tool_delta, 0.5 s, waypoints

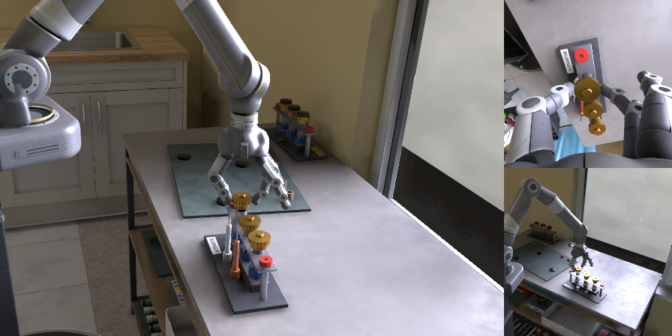R 14 600 1151, 3 100 0, 100 -3 5, 43, tips 0 -35 176, 30 94 177, 0 31 178, -30 98 175. Base. Camera 759, 3 42 91, 100 -6 0

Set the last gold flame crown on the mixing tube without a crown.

R500500510500500500485t500509498i500500500m500486496r500500500 B500500500
